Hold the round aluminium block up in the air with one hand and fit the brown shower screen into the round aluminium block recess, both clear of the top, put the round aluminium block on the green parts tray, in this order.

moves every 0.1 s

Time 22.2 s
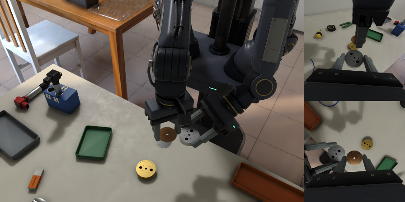C545 R514642359500600500408500460051e521564435 L527647362423557471465500594057e582545417

hold
R500500501 L500499501
hold
hold
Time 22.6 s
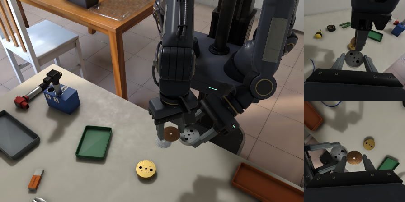C545 R516642360500600500408500460051e522563436 L527647362423557471465500594057e582545417

hold
R509500503
R519501504
R527501506
R527502506
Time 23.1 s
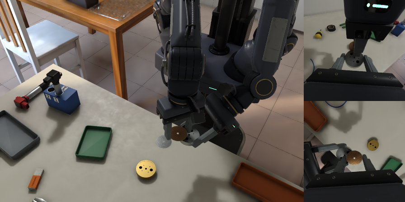C545 R522643361500600500408500460051e525562436 L527647362423557471465500594057e582545417

R522503505
R514505504
R508504503
R504503502
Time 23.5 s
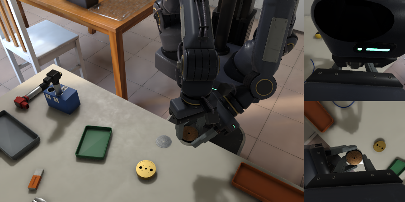C545 R529645362500600500408500460051e529562437 L527647362423557471465500594057e582545417

hold
R500500501500500500510
R499499501500500500504
hold
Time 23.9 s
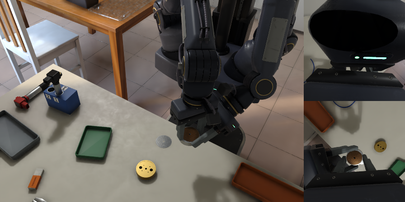C545 R529645362500600500408500460058e529562437 L527647362423557471465500594057e582545417

hold
hold
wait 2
R492497499
R483495496
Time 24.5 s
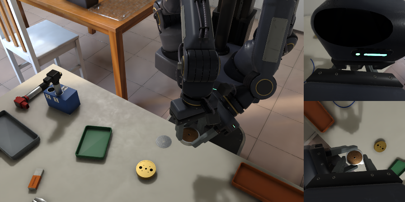C545 R528645362500600500408500460055e528562437 L528647362423557471465500594057e582545417

R476497494
R477501495
R485504497
R494505499
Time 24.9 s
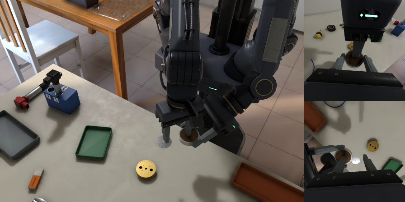C545 R519645359500600500408500460055e524564435 L527647362423557471465500594057e582545417

R499504501
R498502502
R497501502
R496500502
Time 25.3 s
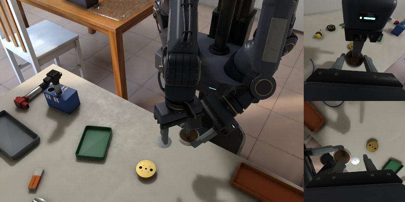C545 R519646359501600500408501460055e524564435 L527647362423558471465500594057e582545417

R495494501
R494489500
R488487496
R482490492
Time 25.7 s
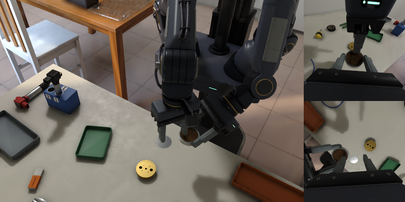C545 R516642358500600500408500460055e522564434 L527647362423557471465500594057e582545417

R480494492
R486496494
R493497497
R498498500
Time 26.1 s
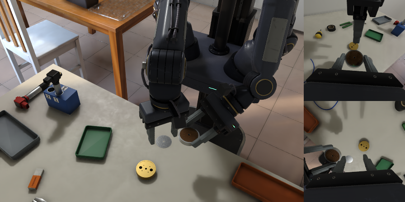C545 R510641355500600500408500460055e519567432 L527647362423557471465500594057e582545417

hold
hold
R493491500
R486483500499500501500 L498499501
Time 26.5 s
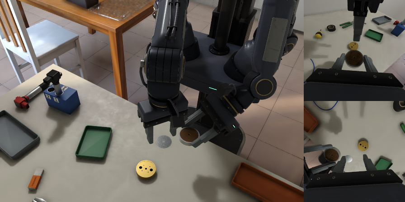C545 R508639355500600500408500460055e519567432 L527647362423557471465500594057e582545417

R476477508497500502500 L489500503
R472476518495500503503 L479501505500501500500
R470479530493500504500 L466503507500502500500
R471484537492500504509 L457504508e471510505
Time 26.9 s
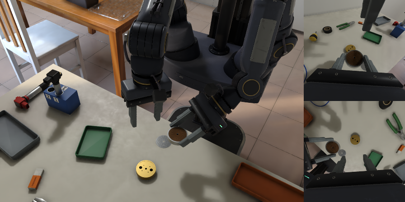C545 R497630363495600492408493460055e515558441 L517648363423557473467500594057e578547418

R470486542491500505500 L448505510500502500500e466512508
R471487541491500505506 L446504510500502500500
R472487541491500505500 L444505510500502500500
R472486541491500505505 L444505510500502501500
